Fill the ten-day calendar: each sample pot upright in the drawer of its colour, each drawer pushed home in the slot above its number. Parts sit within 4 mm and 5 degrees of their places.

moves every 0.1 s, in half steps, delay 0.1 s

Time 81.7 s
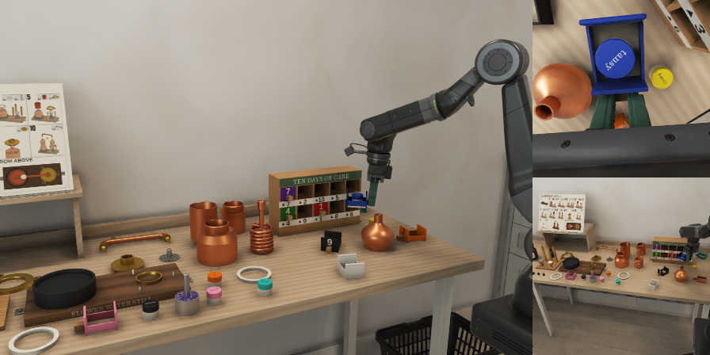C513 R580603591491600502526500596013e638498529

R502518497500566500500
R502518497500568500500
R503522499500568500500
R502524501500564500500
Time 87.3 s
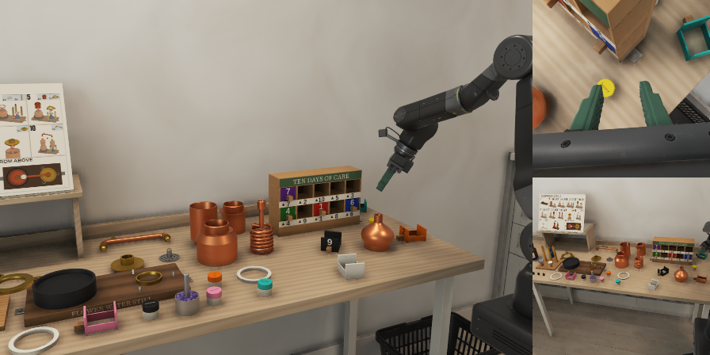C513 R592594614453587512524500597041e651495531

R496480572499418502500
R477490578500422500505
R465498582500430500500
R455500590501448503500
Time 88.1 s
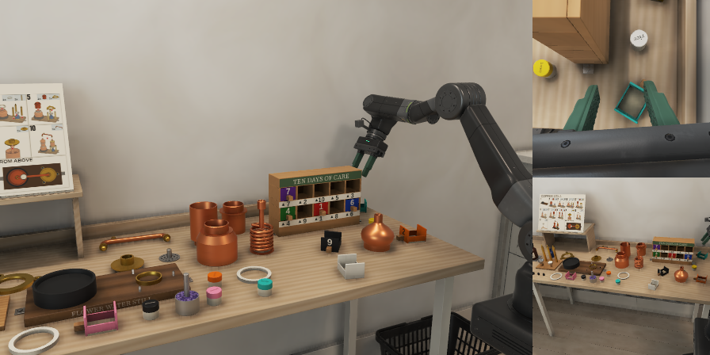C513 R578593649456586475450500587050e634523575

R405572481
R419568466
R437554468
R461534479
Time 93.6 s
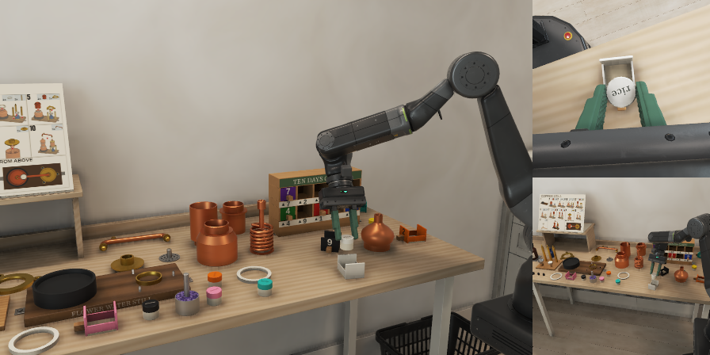C513 R552607526508587451401500484033e618505520

R503498499
hold
R502500497
R504514486
R506528476
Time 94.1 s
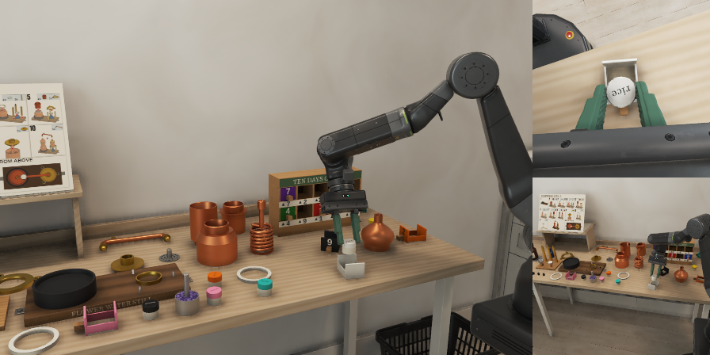C513 R553608525509587451402500482033e617505520

R506540480
R504542491
R502536497
R501524498502500501510
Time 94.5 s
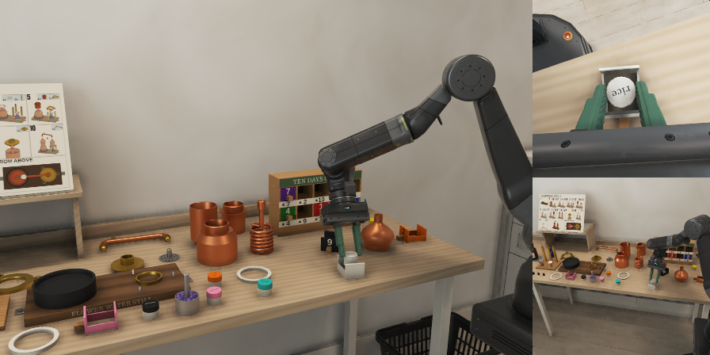C513 R553616521509587451402500482033e614507519

R503512499
hold
hold
hold
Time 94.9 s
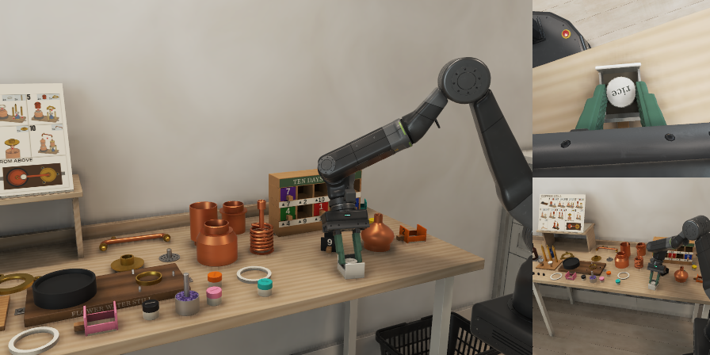C513 R553620521509587451402500482033e613508519

hold
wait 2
R501476510504500501500
R497458522511500502495
R497462534521500504500
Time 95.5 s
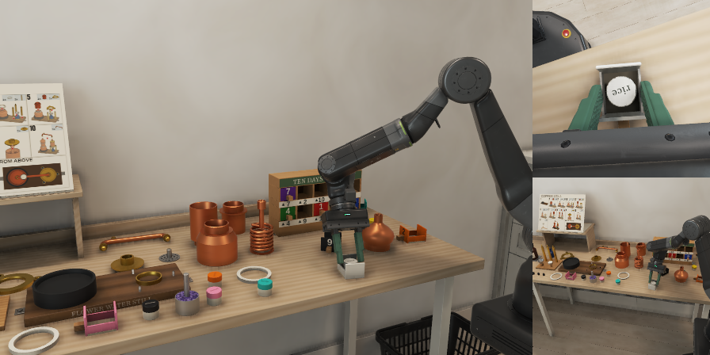C513 R553618522509587452402500482043e614507519

R495480540528502504491
R495500540532502506500
R496516538532500506496
R499536523522500503500
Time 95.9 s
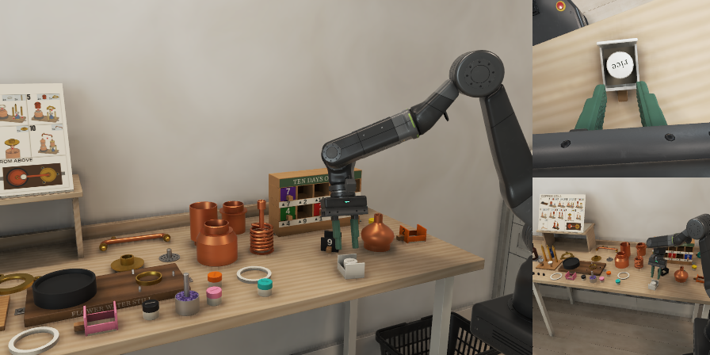C513 R552614530505595469401500483034e619504517

R501552506511500502500
R504550498504500501500
R503536495
R502520497
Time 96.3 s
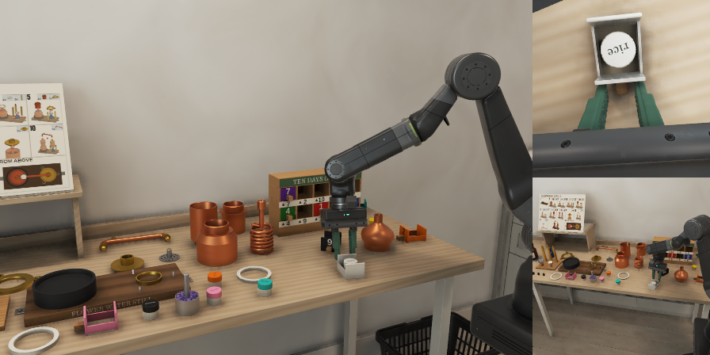C513 R552623532504598479401500483030e615506516

hold
hold
R503498499500500500471
hold
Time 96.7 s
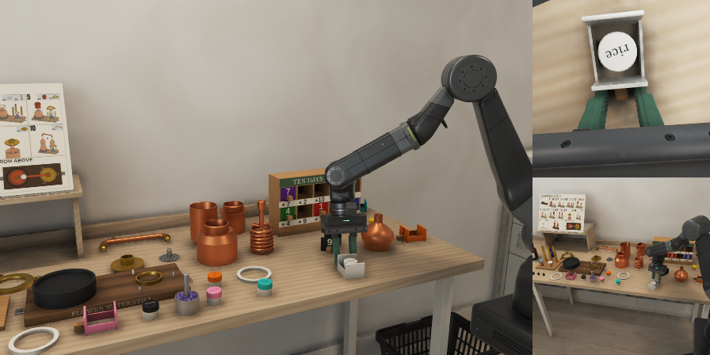C513 R552626532504598480401500483030e614507516

hold
hold
hold
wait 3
R502474511499516502500
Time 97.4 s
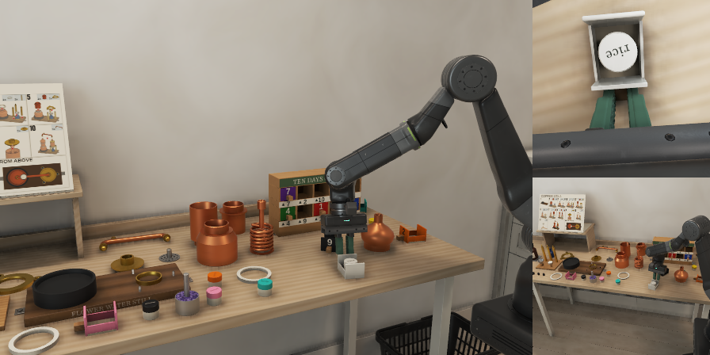C513 R552626532504598480401501483013e614507516

R503450521499532502500
R505452529502542501500
R504470531500548500500
R504480531500550500500
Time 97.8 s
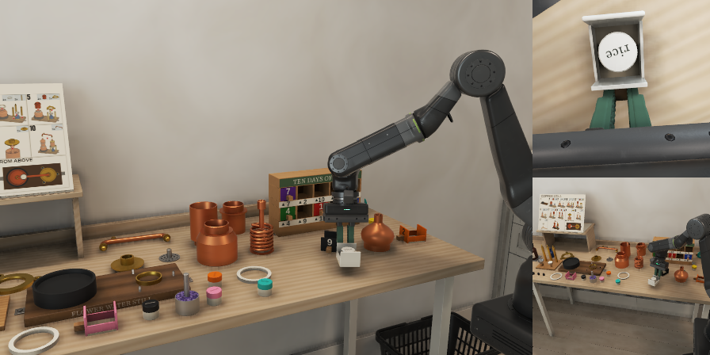C513 R552618536499598480400500502013e619504517

R504484531500548500500
R502486525500544500500
R504488524500542500500
R503488521500540500500
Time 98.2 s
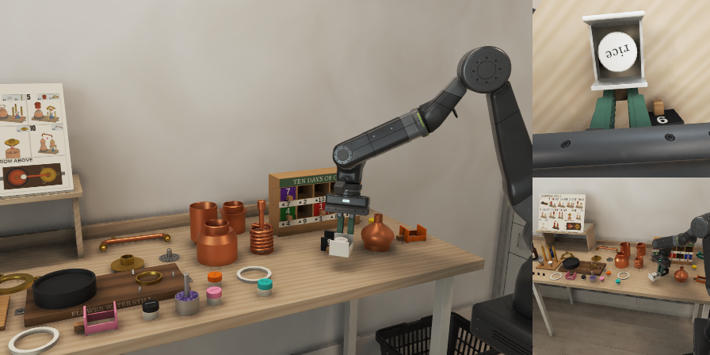C513 R552615542492598481407500537013e623502519

R503488521500538500500
R502488518500538500500
R503488517500538500500
R503488517502538501500
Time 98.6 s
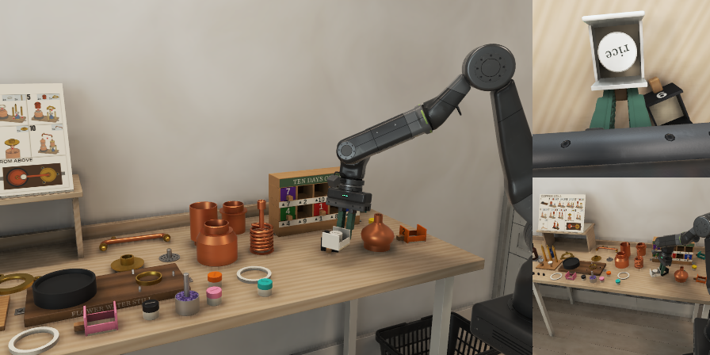C513 R552613547487598484422500563013e626501519

R503490517502536501500
R502490518500536500500
R502490518500536500500
R503490517500534500500
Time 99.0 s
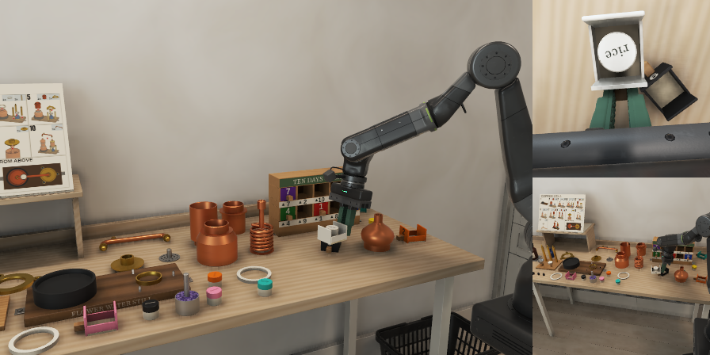C513 R553611550483598488442500581013e628500519

R505490515499534502500
R502490516499534502500
R502490516500534500500
R502490516500534500500
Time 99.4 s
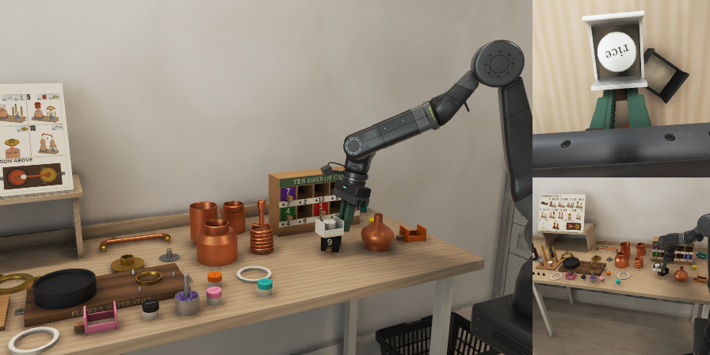C513 R553609554480598492465500594013e630499519

R505490515500534500500
R505490515502534501500
R502490516502534501500
R502490516500534500500
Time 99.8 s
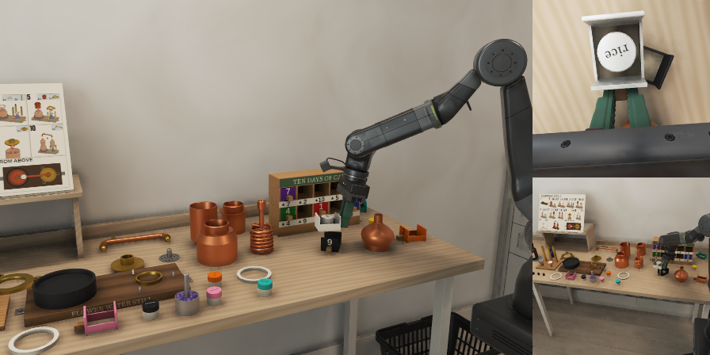C513 R553607557479598498490500599013e632498519

R502492516500534500500
R503492517500534500500
R503490517500534500500
R503490517500534500500
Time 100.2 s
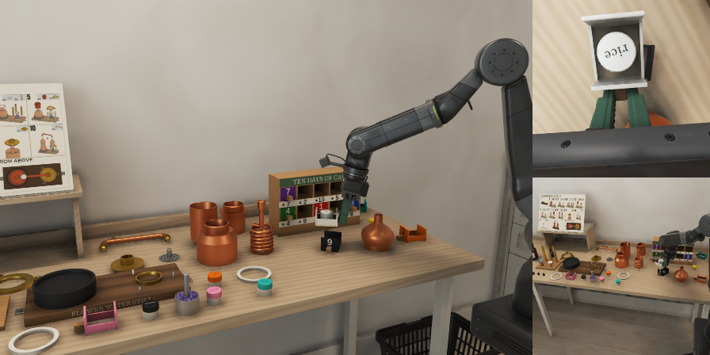C513 R553606561480598503515500599013e632498519

R502490516500534500500
R503490517500534500500
R503490517500534500500
R502490518502534501500
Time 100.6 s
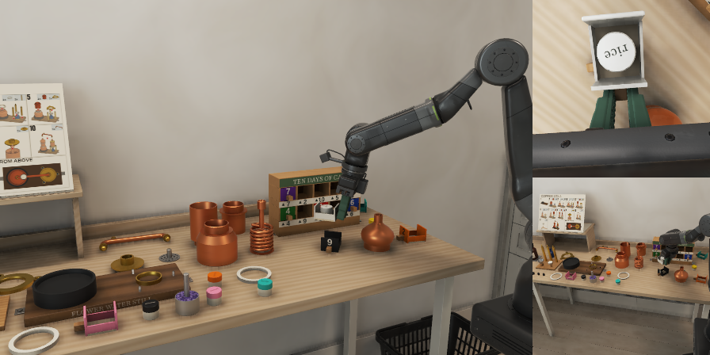C513 R553604564481598508540500592013e632498519

R502488518502534501500
R502488518500532500500
R502488518499532502500
R503490521500534500500
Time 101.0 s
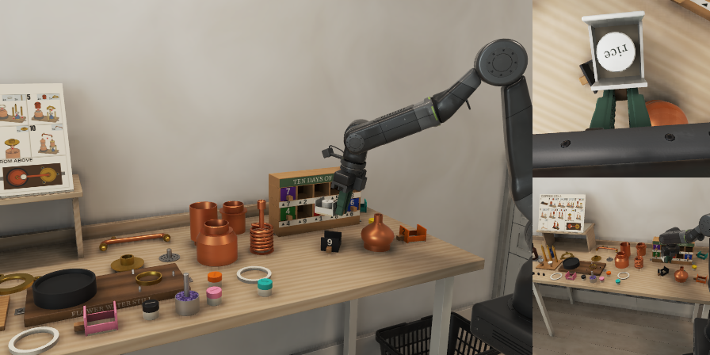C513 R553602568484598513561500579013e632498519

R503488521502534501500
R503488521502532501500
R505486522500530500500
R504486524500530500500
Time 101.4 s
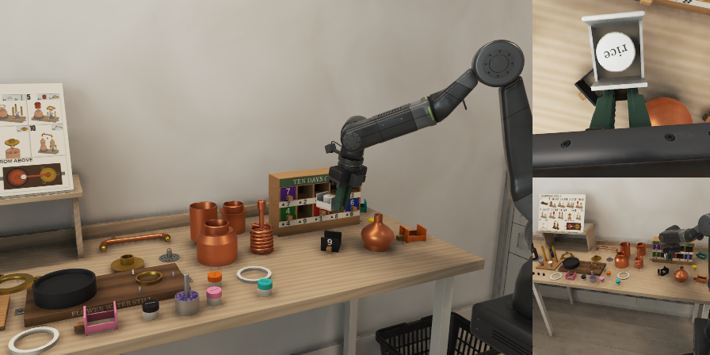C513 R554600573487598517579500561013e631499520

R501488527500530500500
R496492531500524500500
R493494536500516500500
R496496524
